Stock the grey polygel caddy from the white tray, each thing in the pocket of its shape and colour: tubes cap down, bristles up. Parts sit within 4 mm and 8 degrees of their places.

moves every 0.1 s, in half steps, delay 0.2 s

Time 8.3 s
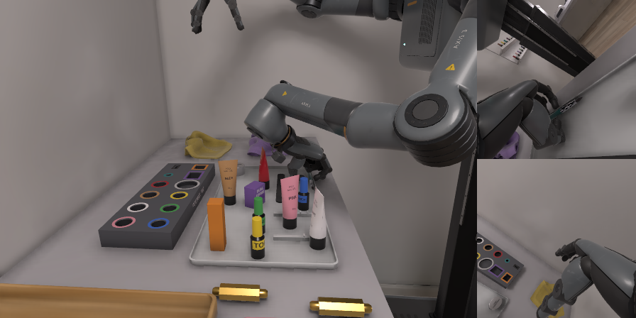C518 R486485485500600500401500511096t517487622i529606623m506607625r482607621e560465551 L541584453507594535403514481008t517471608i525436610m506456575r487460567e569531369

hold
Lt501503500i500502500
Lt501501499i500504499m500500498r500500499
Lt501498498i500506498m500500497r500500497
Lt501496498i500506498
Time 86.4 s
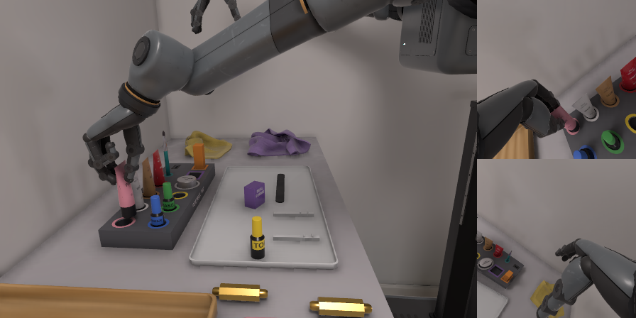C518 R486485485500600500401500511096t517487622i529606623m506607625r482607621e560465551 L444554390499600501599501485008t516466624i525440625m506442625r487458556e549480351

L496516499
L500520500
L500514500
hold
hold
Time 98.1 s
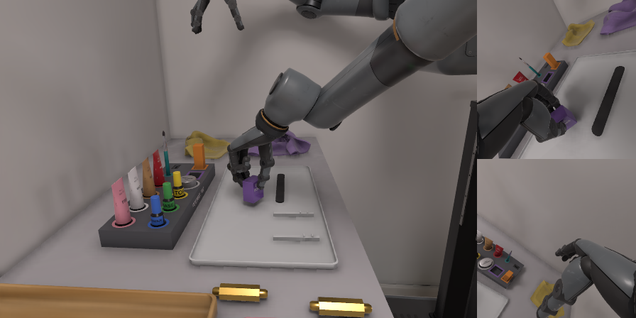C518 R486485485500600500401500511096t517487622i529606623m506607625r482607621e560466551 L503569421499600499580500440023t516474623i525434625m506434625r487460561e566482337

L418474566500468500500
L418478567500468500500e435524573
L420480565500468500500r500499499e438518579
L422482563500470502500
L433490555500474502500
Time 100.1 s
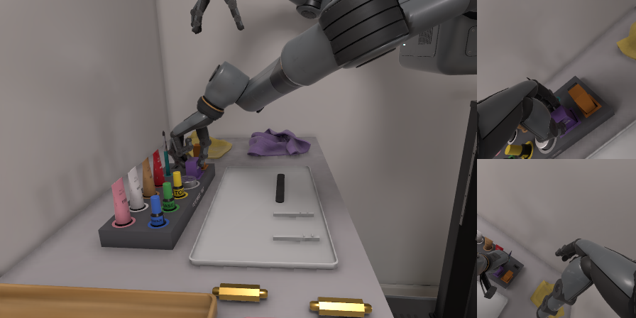C518 R486485485500600500401500511096t517487622i529606623m506607625r482607621e560466551 L467568449501600500599499483023t516474623i525434625m506434625r487458557e541496371

L500500500
hold
Lt501491498i500505499m500504499r500499499
L500504500t500497500i500502500m500501500r500500499
L500506500t500501500i500499500m500499500r500501500
Lt500501500i500499500m500499500r500501501
Lt500501500i500498500m500498500
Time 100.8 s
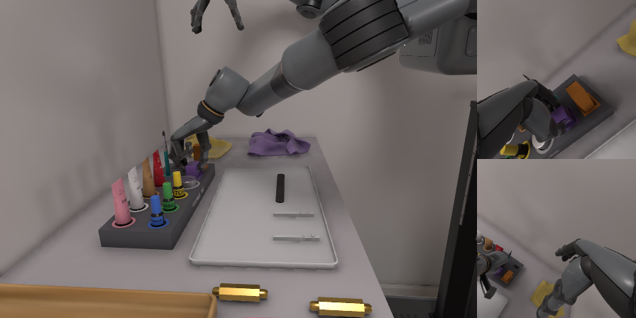C518 R486485485500600500401500511096t517487622i529606623m506607625r482607621e560465551 L467570449500600500599500483025t516475624i525433625m506434625r486458556e541498371

L502488500t500502500i500497500m500497500e497488496
L500474500t500505500i501494500m500494500r500500501e497484494
L500452500500498502500r500501505e497478490
L502436500t501503500r500501505e496470486
L500422500500500500500r500501506e494462487
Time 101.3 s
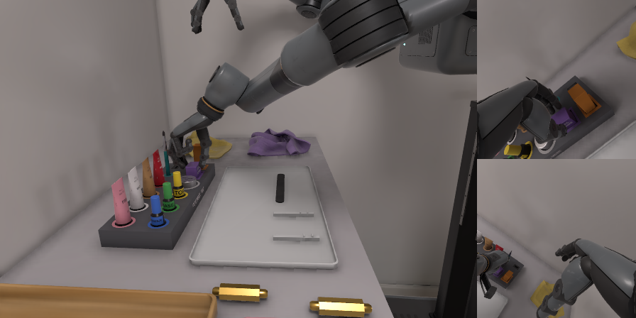C518 R486485485500600500401500511096t517487622i529606623m506607625r482607621e560465551 L467567449500600500599500483034t516479624i526428625m506429625r487458558e541496371

L500414500r500500505e494456487
L500418500e495460491
L500428500r500500502e497466492
L500446500e497472494
L502464500
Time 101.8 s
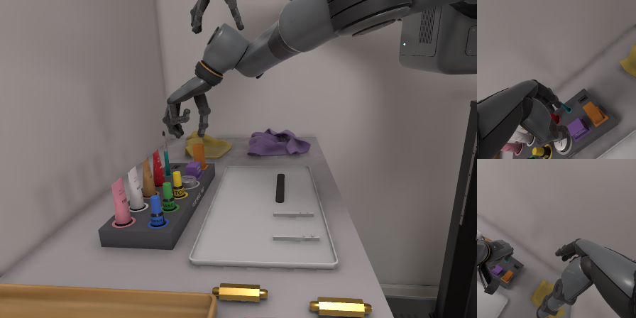C518 R486485485500600500401500511096t517487622i529606623m506607625r482607621e560465551 L467546449500600500599501483038t517481624i526426625m506427625r487459566e540487367

L500482500
hold
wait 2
Li500499500
Lt500507501i501491501m500509495
Lt500519501i502480501m500525477
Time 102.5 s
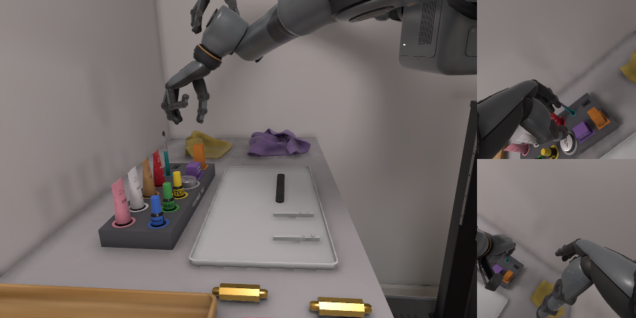C518 R486485485500600500401500511096t517487622i529606623m506607625r482607621e560466551 L467539449500600500599500483038t517481624i526426625m506427625r487460566e539482367

Lt500526499i502476500m500526463
Lt500523498i502479498m500518460
Lt500516497i501488497m500507476
Lm500501488
Lm500500495
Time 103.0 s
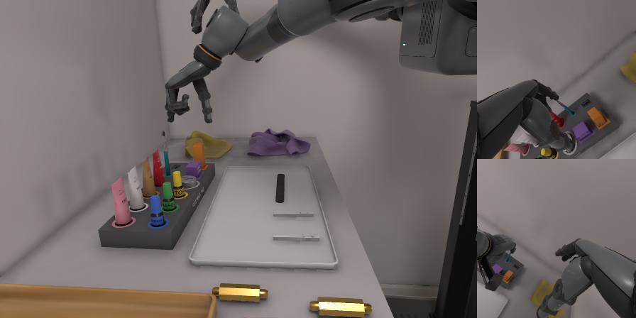C518 R486485485500600500401500511096t517487622i529606623m506607625r482607621e560466551 L467539449500600500599500483061t517505624i528400625m506455588r487460566e539482367

hold
L506506501498502500500t500495502i500503500
L517516504496504503500t500489502i499508500
L534530510492508503500t500488501i499509499
L550546513489512506500t500489501
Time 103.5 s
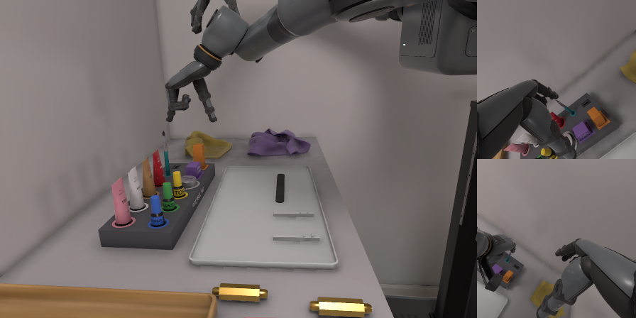C518 R486485485500600500401500511096t517487622i529606623m506607625r482607621e560466551 L467540449500600500599500483067t517512622i528401626m506456576r487460566e539483367

L567558517487514510500t500493500i500507493
L577558520488514514500i499510487
L588552521488510518500t500498496i499511485
L598538521493502521500t500494492i499510490e510536501
L599534517496492519500t500489484i499509496e508540511
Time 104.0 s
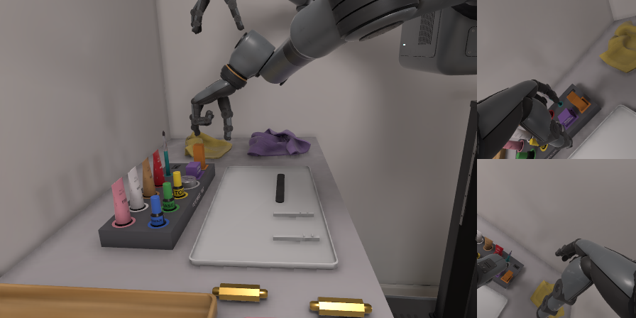C518 R486485485500600500401500511096t517487622i529606623m506607625r482607621e560466551 L481552452492599490596505473044t517497624i527417619m506456575r487460566e541489366

L595540514498482512500t500490486i500503499e507550523
L590552506495474505500t500491491i500504500e505558538
L585558503492472497500t500498500e506558546
L579560500487474494500t500499501i499505499m500500498r500500499e508556547
L568558497483476492500t500496499i500501500m500500499r500500501e511552549
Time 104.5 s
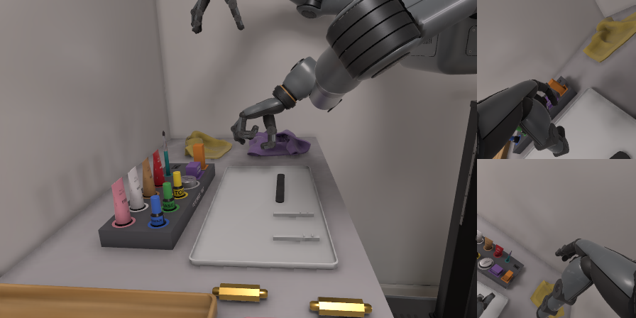C518 R486485485500600500401500511096t517487622i529606623m506607625r482607621e560465551 L506563456480596483597517482026t517484608i526428609m506456575r487460566e543502370

L552552497485482492500t500497498i500501500r500500501e511540539
L528542498t500495498i500503499m500500498r500500498
L510528499498498498500t500500499i500499500m500500501r500500499
L502514500t500498500r500500501
Lr500500501
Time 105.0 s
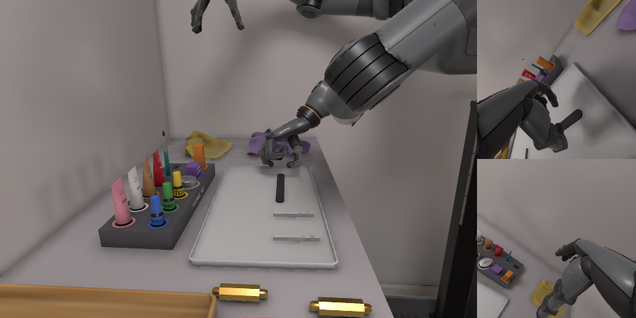C518 R486485485500600500401500511096t517487622i529606623m506607625r482607621e560465551 L522577455489595470599511498019t517479608i526432609m506456574r487460566e546513380

Lr500500501
hold
L500508500500498500500
L500522500
L500530500
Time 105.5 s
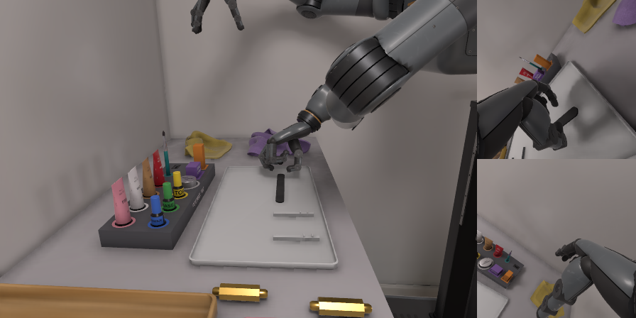C518 R486485485500600500401500511096t517487622i529606623m506607625r482607621e560465551 L523579455489595470599511498018t517477608i526430609m506456575r487460567e546514381

L500528500
L502518500
hold
L500508498t501496501i500505500
hold
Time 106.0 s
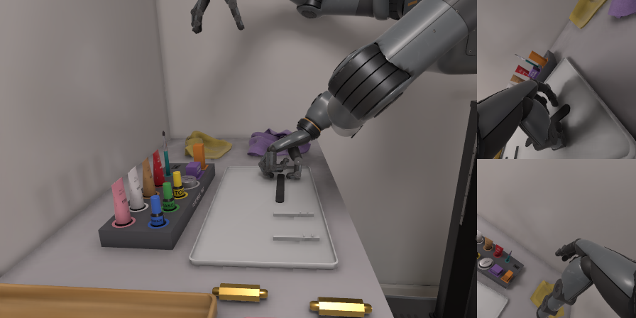C518 R486485485500600500401500511096t517487622i529606623m506607625r482607621e560465551 L523584455490595470599511499017t516476606i526430609m506456575r487460567e548516382

Li499505500
Li499505500
Lt502497501i500505500
Li500505500
Lt502496501i500505500
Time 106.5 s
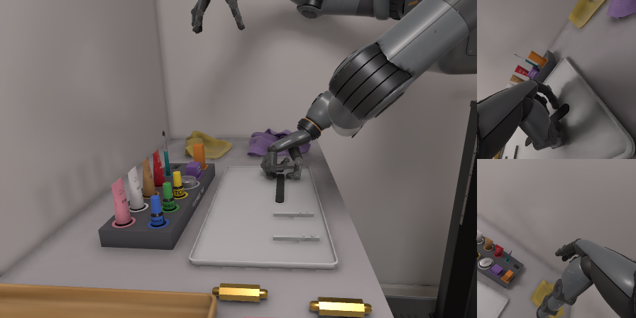C518 R486485485499600500401499511096t517487622i529606623m506607625r482607621e560465551 L523584456490595470599510499011t516474607i525437609m506456575r487460567e548516382

Lt501496501i499505500
Lt501495500i499505500
Li499505500
Lt502498500i500502499m500500499
Lt502496498i500504497m500500497r500500498
Lt502494497i500505496r500500497
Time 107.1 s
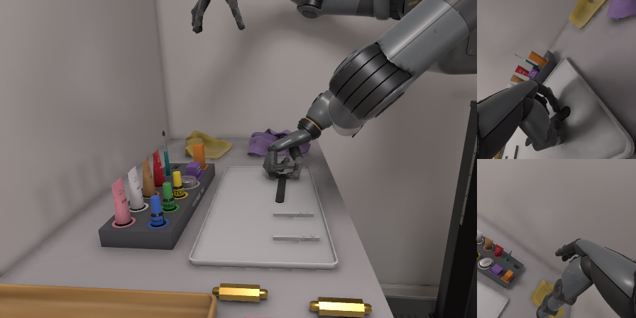C518 R486485485499600500401499511096t517487622i529606623m506607625r482607621e560465551 L523584456490595470599510499006t516472608i525443610m506456575r487460567e548516382

Li499506496m500500497
L496506497m500500497r500500497
L496500497m500500497r500500497
L494492497
L496484497m500500497r500500497
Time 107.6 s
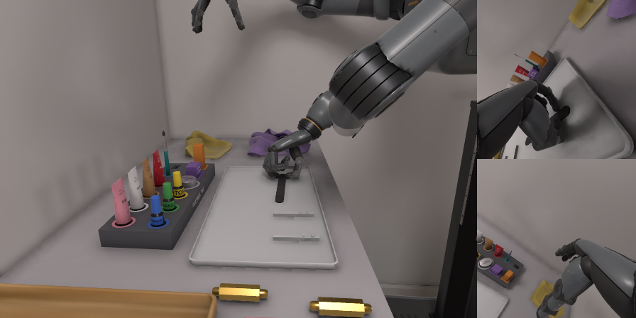C518 R486485485499600500401499511096t517487622i529606623m506607625r482607621e560465551 L523584456490595470599510499006t516471608i525442609m506456571r487460563e548517382

L500476500t501497498i499505497m500500497
L502472502t501499499i500504498m500500497r500499497e492488499
L502478500r500499499
Lr500499500
Lm500500501
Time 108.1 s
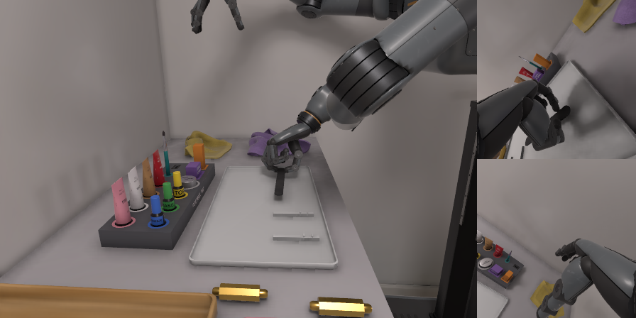C518 R486485485500600500401500511096t517487622i529606623m506607625r482607621e560465551 L523579455489595470599511499006t516471608i525442609m506456566r487459559e547515381

hold
hold
hold
L498486500496502499500
L494472501492506497500
L488470502483516496500
